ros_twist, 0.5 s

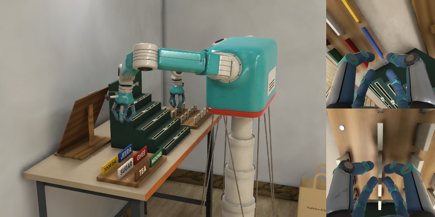R 462 -354 858, 0 0 -100, -72 69 0, 27, tips 0 -25 122, 16 0 121, 0 16 121, -16 0 121. L 469 303 978, 10 6 -99, 97 24 11, 33, tips 0 23 123, 23 0 123, 0 -23 123, -23 0 123. Base. Camera -454 2049 1618, 37 -88 -29, -92 -38 -1

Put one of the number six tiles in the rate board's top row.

right_twist: {linear: {x: 0.000, y: 0.000, z: -0.001}, angular: {x: 0.00, y: 0.00, z: 0.00}}
right_gripper: {position: 0.033}
right_thumb: {thumb_x: 0.000, thumb_y: -0.004, thumb_z: 0.004}
right_index: {index_x: 0.016, index_y: 0.000, index_z: 0.007}
right_middle: {middle_x: 0.000, middle_y: 0.017, middle_z: 0.007}
right_ring: {ring_x: -0.016, ring_y: 0.000, ring_z: 0.007}
left_twist: {linear: {x: -0.120, y: 0.037, z: -0.141}, angular: {x: -0.09, y: 0.09, z: 0.62}}
left_gripper: {position: 0.033}
left_thumb: {thumb_x: 0.000, thumb_y: 0.000, thumb_z: 0.000}
left_index: {index_x: 0.000, index_y: 0.000, index_z: 0.000}
left_middle: {middle_x: 0.000, middle_y: 0.000, middle_z: 0.000}
left_ring: {ring_x: 0.000, ring_y: 0.000, ring_z: 0.000}
cmd_vel: {linear: {x: 0.000, y: 0.000}, angular: {z: 0.000}}
